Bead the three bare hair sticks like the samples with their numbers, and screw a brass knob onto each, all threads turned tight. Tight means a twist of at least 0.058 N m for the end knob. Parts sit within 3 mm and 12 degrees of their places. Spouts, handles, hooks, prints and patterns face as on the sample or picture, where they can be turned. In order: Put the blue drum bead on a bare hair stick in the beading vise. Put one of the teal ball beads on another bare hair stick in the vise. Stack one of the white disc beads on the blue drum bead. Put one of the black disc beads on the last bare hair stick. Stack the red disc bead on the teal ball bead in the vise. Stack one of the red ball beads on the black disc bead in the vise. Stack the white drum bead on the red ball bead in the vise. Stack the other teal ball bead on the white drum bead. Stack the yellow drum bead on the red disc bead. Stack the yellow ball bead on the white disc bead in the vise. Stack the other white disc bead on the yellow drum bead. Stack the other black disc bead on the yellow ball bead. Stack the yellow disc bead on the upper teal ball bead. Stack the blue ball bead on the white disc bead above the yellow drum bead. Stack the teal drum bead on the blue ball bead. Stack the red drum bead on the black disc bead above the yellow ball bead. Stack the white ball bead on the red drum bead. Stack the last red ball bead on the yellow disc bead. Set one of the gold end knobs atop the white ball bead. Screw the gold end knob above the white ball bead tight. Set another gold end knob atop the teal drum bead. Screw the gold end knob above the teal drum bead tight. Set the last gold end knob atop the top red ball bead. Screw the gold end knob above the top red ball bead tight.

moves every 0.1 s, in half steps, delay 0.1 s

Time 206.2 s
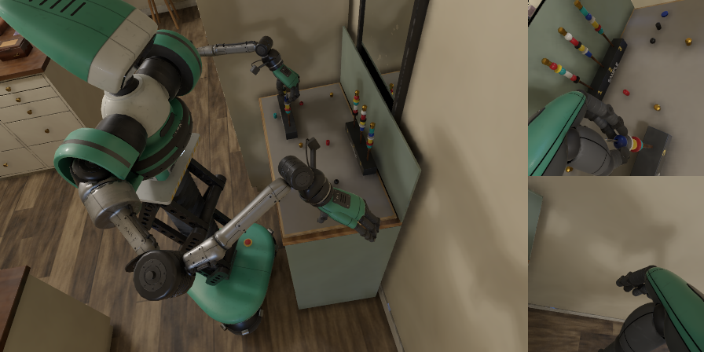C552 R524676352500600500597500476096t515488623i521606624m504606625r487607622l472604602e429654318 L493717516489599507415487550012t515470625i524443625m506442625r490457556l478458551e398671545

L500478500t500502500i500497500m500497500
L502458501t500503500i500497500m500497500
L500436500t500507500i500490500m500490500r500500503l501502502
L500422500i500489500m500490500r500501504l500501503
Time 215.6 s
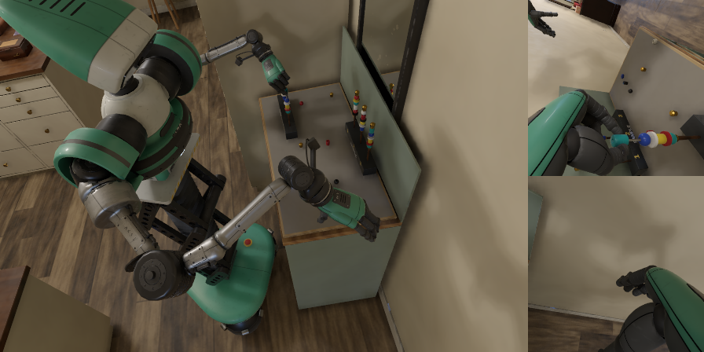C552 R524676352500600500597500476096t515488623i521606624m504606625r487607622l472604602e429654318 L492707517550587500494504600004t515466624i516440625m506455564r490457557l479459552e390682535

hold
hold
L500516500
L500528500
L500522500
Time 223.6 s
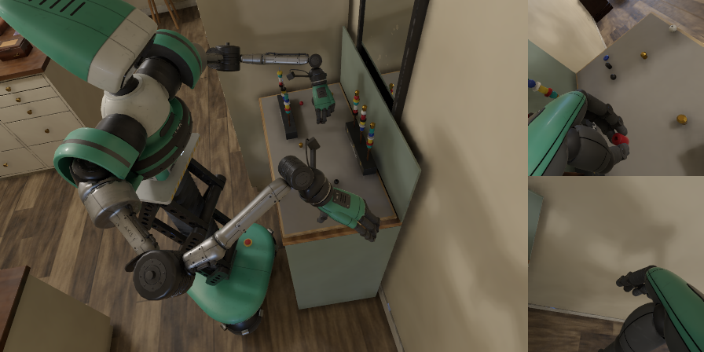C552 R524676352500600500597500476096t515488623i521606624m504606625r487607622l472604602e429654318 L522734503499600500482499598006t516465624i524443625m506445625r490460560l479460554e442676535

L458422546499472502500r500499497l500500498e434442557
L458424546499474502500t500486495e430464539
L457426547499474502500e430490523
L456428552500472500500i498507497r499499499l500499499
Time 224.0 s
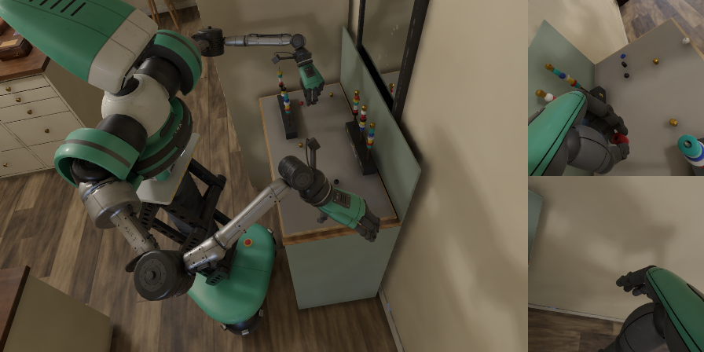C552 R524676352500600500597500476096t515488623i521606624m504606625r487607622l472604602e429654318 L514717513499600500463500593006t516465624i524443626m506445625r491459557l479460552e428664547

L454432558502472501500
L447440565500472503500
L442450569500472503500
L441468570500472503500
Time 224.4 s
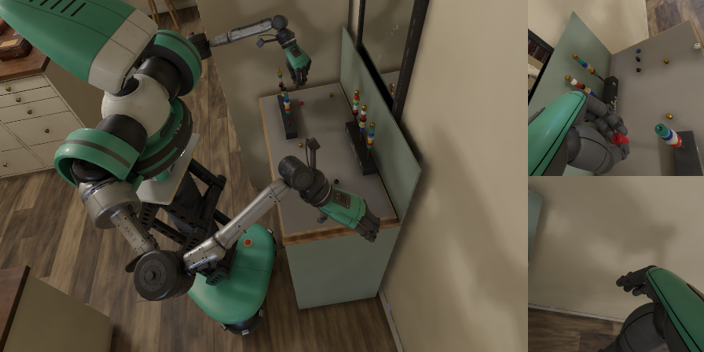C552 R524676352500600500597500476096t515488623i521606624m504606625r487607622l472604602e429654318 L503703524499600500444500583006t516465624i524443625m506445625r490458556l479459551e413668548

L441488570500472503500
L450506559500478503500
L463514542502484501500e462512487
L481512523500492500500t499488496i499506498m500507497r500499499l500499499
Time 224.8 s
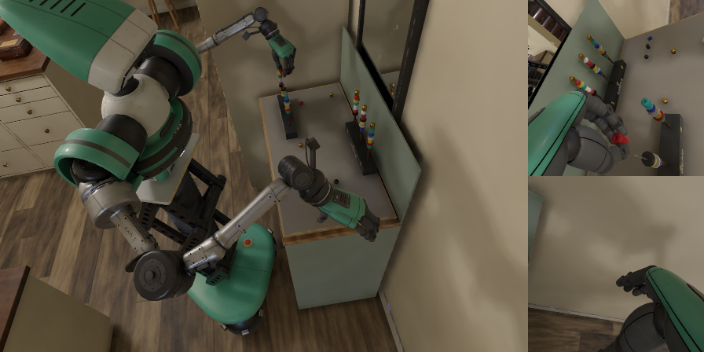C552 R524676352500600500597500476096t515488623i521606624m504606625r487607622l472604602e429654318 L492700537499600500431500572006t516465624i524443625m506445625r490458556l479459551e401674544

Lt499490497i499505498m500506498
hold
Lt499490497
hold
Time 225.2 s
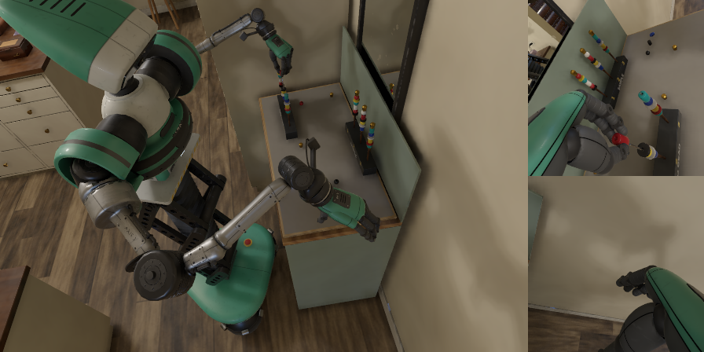C552 R525676352500600500597500476096t515488623i521606624m504606625r487607622l472604602e429654318 L490701539499600500429500570006t516465624i524443625m506445626r490457556l478458550e398675543

L499508502500500497500
L499516502498500493500
L499520502
L499518502
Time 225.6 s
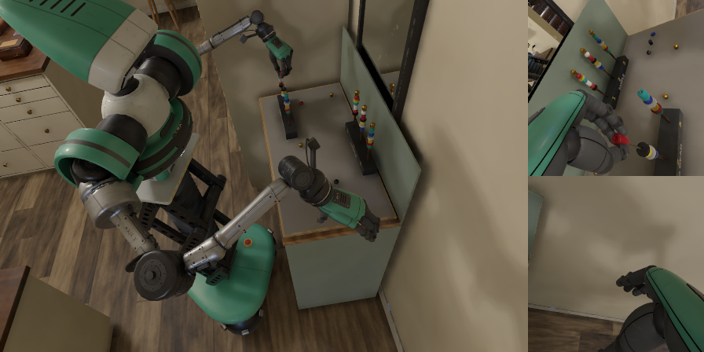C552 R524676352500600500597500476096t515488623i521606624m504606625r487607622l472604602e429654318 L490703539502600499429502570007t515465624i524443625m506445626r490457556l478458550e397676542

L500516500498500499500
L500514500
L500510500
hold
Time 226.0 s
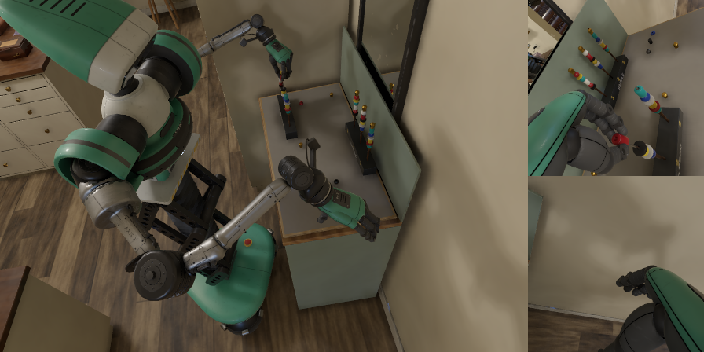C552 R524676352500600500597500476096t515488623i521606624m504606625r487607622l472604602e429654318 L490707539503600498429503570007t515465624i524443625m506445626r490457556l478458550e396677541

hold
hold
L500520500
L500542500
L500546500
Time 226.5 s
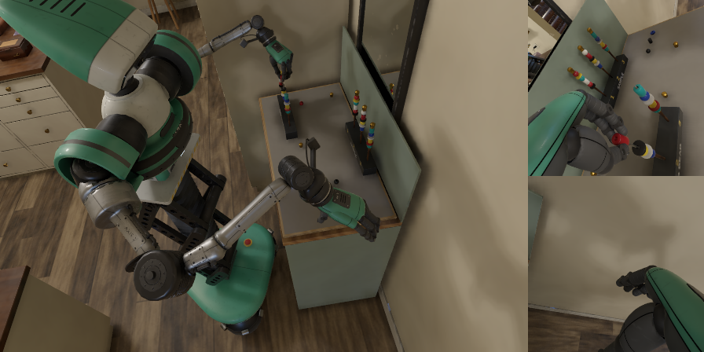C552 R524676352500600500597500476096t515488623i521606624m504606625r487607622l472604602e429654318 L490709539502600498429503570007t515465624i524443625m506445626r490457556l478458550e396678540

L500536500
L500520500
L500506500
hold
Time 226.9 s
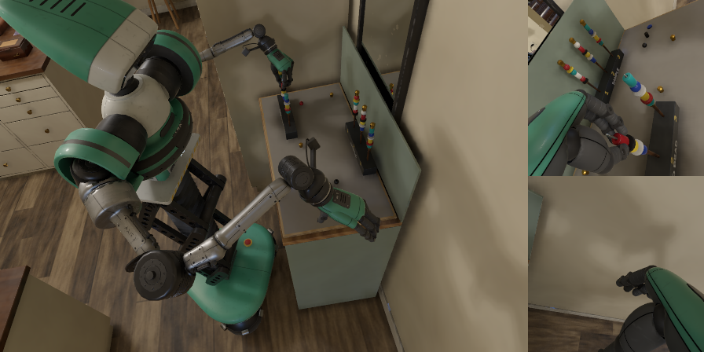C552 R524676352500600500597500476096t515488623i521606624m504606625r487607622l472604602e429654318 L490716539502600498429503570007t515465624i524443625m506445626r490457556l478458550e395680539

hold
L500500500500498500500t499495499i499502500m500503499
Lt501500500i500500501m500501500
L500498500500500500500t500501500i500499500m500499500
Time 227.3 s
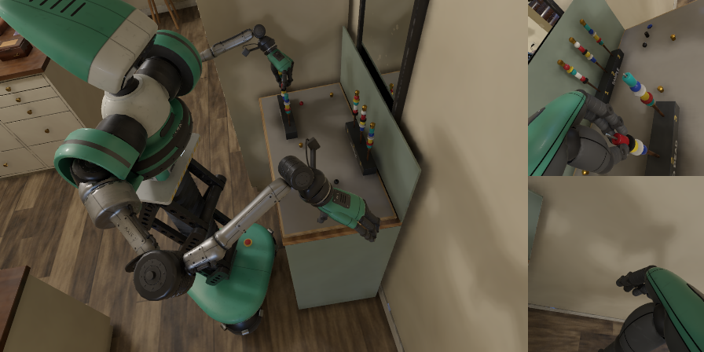C552 R524676352500600500597500476096t515488623i521606624m504606625r487607622l472604602e429654318 L490717539503600498429503570007t515466624i524443625m506445626r490457556l478458550e395680539

L500494500500502500500t500501499i500499499m500498499
L500476500t499502499i500498499m500497499
L500456500t500502500i500497500m500497500
L500438500t500508500i500491500m500488500r500500503l500502503e504482514
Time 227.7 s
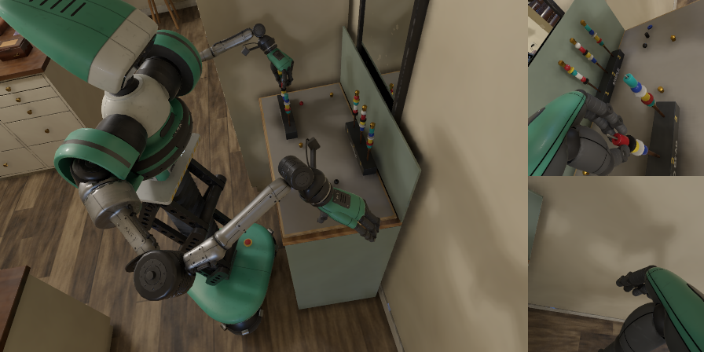C552 R524676352500600500597500476096t515488623i521606624m504606625r487607622l472604602e429654318 L490715539502600498429503570011t516468624i524441625m506443626r490457556l478458550e395679539

L498432493t500512500i500486500m500485499r500501503l500501503e506480515
L495444471500508500500t500511500i500487500m500486499r500502507l501502506
L493466445500514500500r500501504l500501504
L493482420502520501500
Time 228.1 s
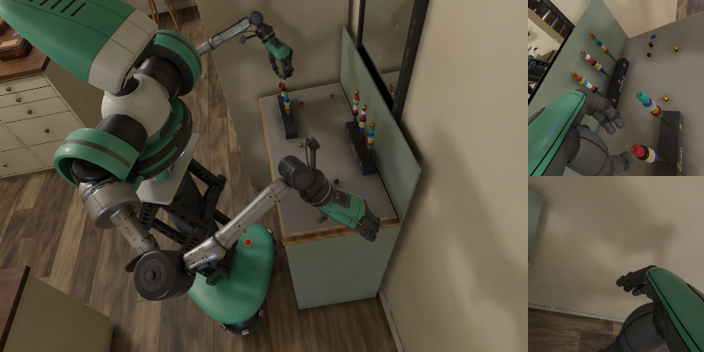C552 R524676352500600500597500476096t515488623i521606624m504606625r487607622l472604602e429654318 L490702537503600498431503572035t515478624i524428625m506428625r490459559l478460554e396676541

L489492402502524501500r500500502l500500502
L489504396500524500500
L488514398499524502500r500500502l501500502e506496502
L486524399499524502500r500500502e511492506
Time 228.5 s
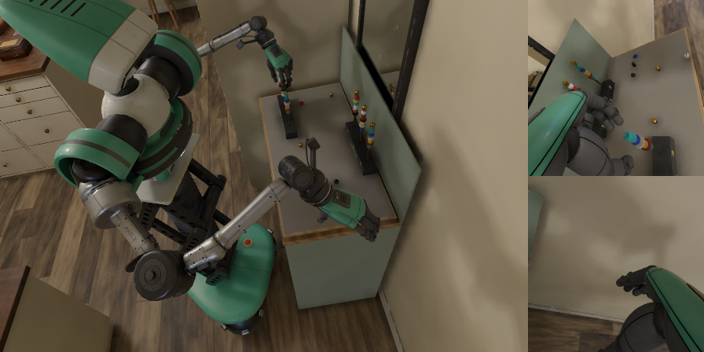C552 R524676352500600500597500476096t515488623i521606624m504606625r487607622l472604602e429654318 L488700517502600499443502582041t515481624i524425625m506425625r490459563l478460558e397677541

L487532402500524500500
L488540406500524500500l500500501
L490544407500524500500r500501501
L489550409500524500500
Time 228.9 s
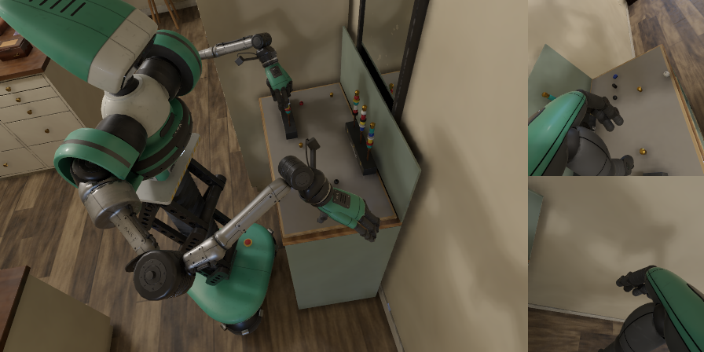C552 R524676352500600500597500476096t515488623i521606624m504606625r487607622l472604602e429654318 L486706496501600499458501591041t515481624i524425625m506425625r490459565l479461559e400675543

L489554409500524500500
L489558412497526500500
L491560413498526499500
L491562416500524500500
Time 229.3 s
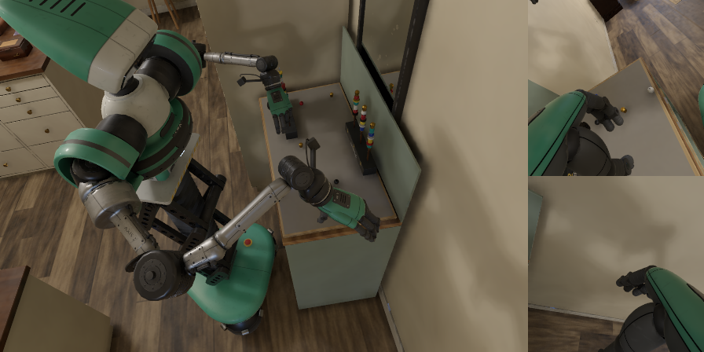C552 R524676352500600500597500476096t515488623i521606624m504606625r487607622l472604602e429654318 L483718477500600499476501597041t515481624i524425625m506425625r490460566l478461559e410674545

L491562416500524500500
L492562417500524500500
L491562416498524499500e538568440
L491564416498524499500
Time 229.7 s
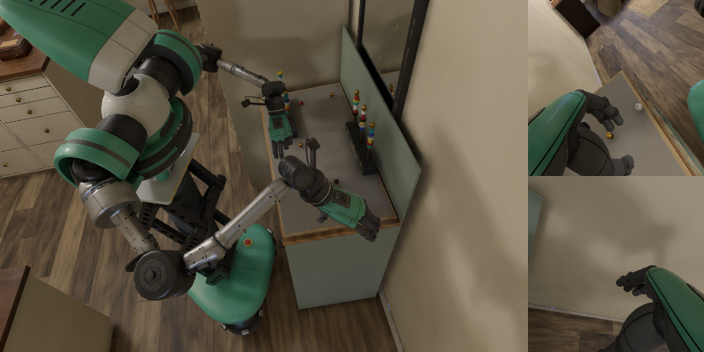C552 R525676352500600500597500476096t515488623i521606624m504606625r487607622l472604602e429654318 L481731459499600501494499600041t515481624i524425625m506425625r490460566l478461559e424678540

L491566416500524500500
L492566421500524500500
L491564428500522500500
L493554448500518500500
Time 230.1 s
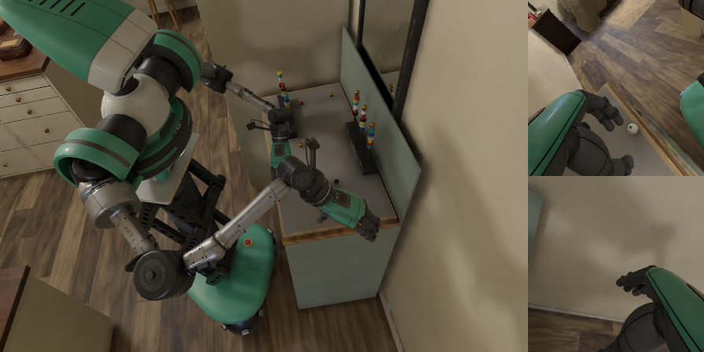C552 R524676352500600500597500476096t515488623i521606624m504606625r487607622l472604602e429654318 L480745441499600501512499599041t515481624i524425625m506425625r490460566l478461559e430692525

L495540468498512499500
L498522486498506499500
hold
L499500502
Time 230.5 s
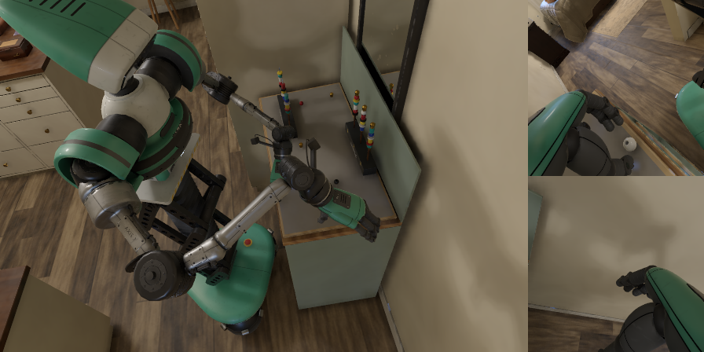C552 R525676351500600500597500476096t515488623i521606624m504606625r487607622l472604602e429654318 L479754433499600501522500598041t515481624i524425625m506425625r490460566l478461559e433697517

hold
L500502500t500497500i500502500m501502500
L499512502t500495500i500504500m501504500
L497524500i500504500m500504500
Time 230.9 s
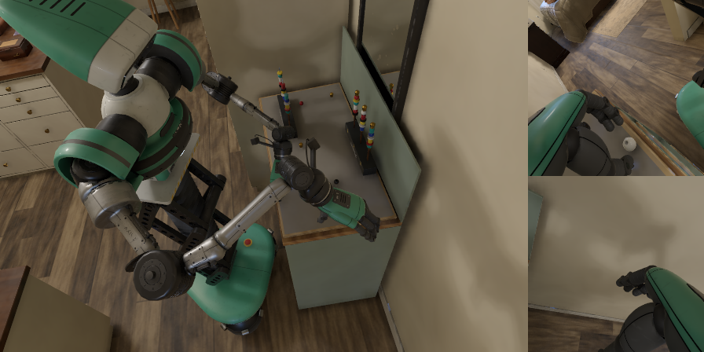C552 R524676352500600500597500476096t515488623i521606624m504606625r487607622l472604602e429654318 L479755433499600501522500598041t515481624i524426625m506425625r490460566l478461559e433697517

L497526500t499496500i500504500m500505500
L500524500t499496500i500504500m500505500
L500516500i500504500
L500508500t500496500i500504500m500505500
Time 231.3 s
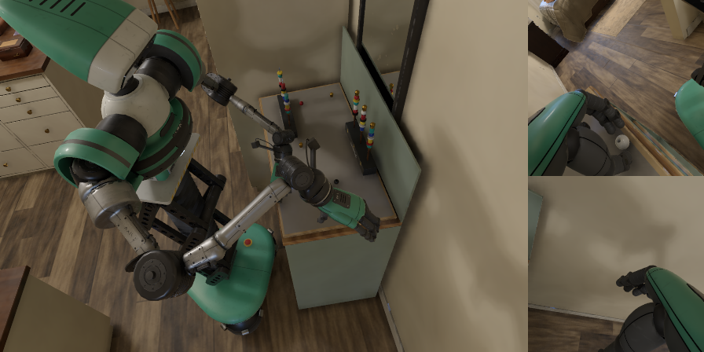C552 R524676352500600500597500476096t515488623i521606624m504606625r487607622l472604602e429654318 L478760433499600501522500598029t515475624i524431625m506431625r490460566l478461559e432698516

L500502500500502500500t500496500i500504500m500505500
Lt500496500i500504500m500505500
Lt500495500i500504500m500505500
L500500500500498500500t500495500i500504500m500505500
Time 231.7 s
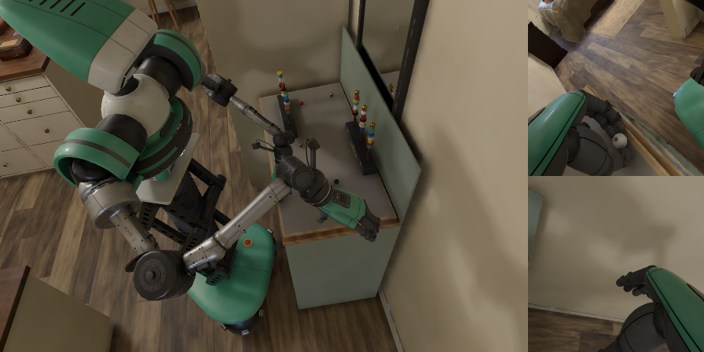C552 R524676352500600500597500476096t515488623i521606624m504606625r487607622l472604602e429654318 L478761433499600501523500597020t515472624i524436625m506437625r490460566l478461559e432698516

Lt500495500i500505500m500505500
L500498500500500500500t500499500i500505500m500502500
L500482500i500505500m500500499
L500464503t500497499i500501500m500501499
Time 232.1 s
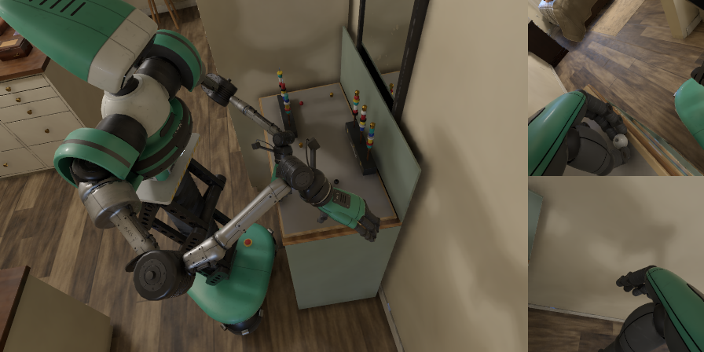C552 R524676352500600500597500476096t515488623i521606624m504606625r487607622l472604602e429654318 L478761433499600501522499597014t515470625i524441625m507441626r490460566l478461559e432698516

L502446514500494500500t501490498i499501499m500504499
L505434529500488500500t501486496i499503498m499506498r500500497l501500497
L507428552500484500500i499505498
L508428570499482502500t501488496i499506498m499507497r500500497
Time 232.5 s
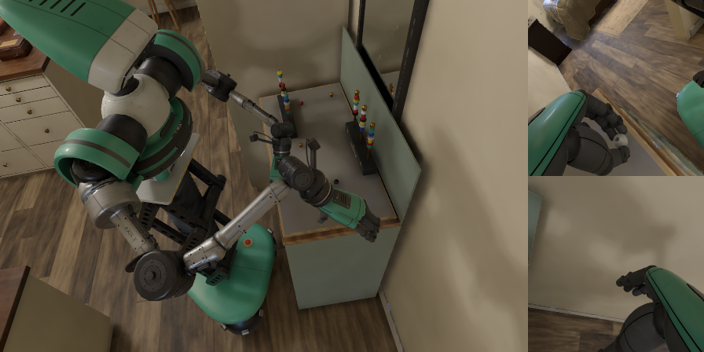C552 R525676351500600500597500476096t515488623i521606624m504606625r487607622l472604602e429654318 L479750436499600501518499598012t515468625i524441625m506441626r490460565l478461559e432695521

L509432582499480502500t501487496i498507498m500508497r500500497l501500498e473448568
L509436584500480500500t501486496i498508498l501500498
L509436584502480501500r500500497l500500498
L512436584502480501500r500500497l500500498
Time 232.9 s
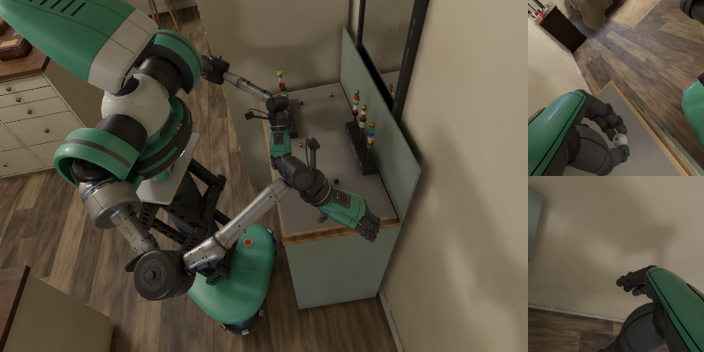C552 R524676352500600500597500476096t515488623i521606624m504606625r487607622l472604602e429654318 L481735453499600500504500600011t515467624i524441625m506442625r490460561l479460555e427683536

L512438584500480500500i499507497l500500498e461432548
L511440586500480500500e450452534
L511440588502478501500r500499498l500499498e442480518
L510442590502478501500e442498505
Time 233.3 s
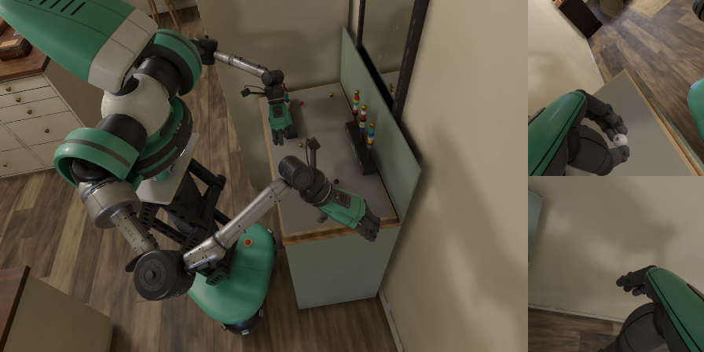C552 R525676352500600500597500476096t515488623i521606624m504606625r487607622l472604602e429654318 L483722470500600500489500599011t515468625i524442625m506442625r490460559l479460553e418670546

L511444591502480501500e446508497
L513446592502480501500t500485495r499499499l500499499
L513450595502478501500
L512456597502478501500
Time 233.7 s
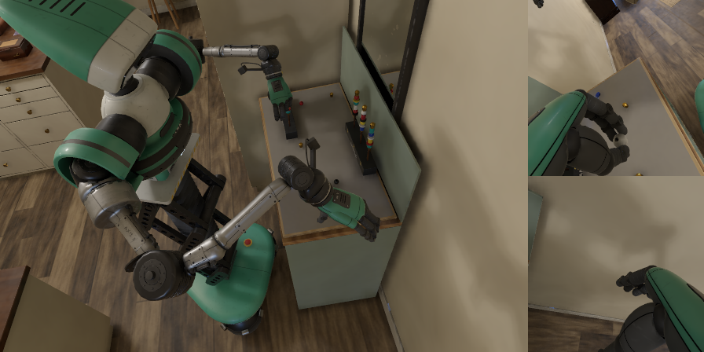C552 R524676352500600500597500476096t515488623i521606624m504606625r487607622l472604602e429654318 L485709489499600500474500597011t515468625i524442625m506442625r490459557l478459552e407671546

L512462600502480501500r500498499
L512468602502480501500
L513478605500478503500e489498501
L512490607502478501500e493494502
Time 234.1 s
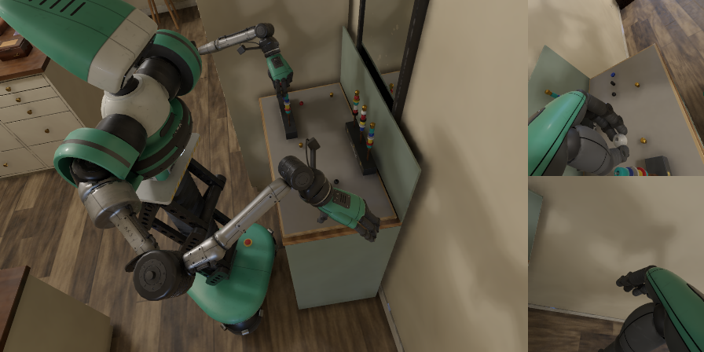C552 R524676352500600500597500476096t515488623i521606624m504606625r487607622l472604602e429654318 L487701510499600500460500592011t515467624i524442625m506442625r490458556l478459551e402673544

L512498607502480501500e496496502
L512504600500482500500e502496501
L508510579500484500500
L506512553503488500500
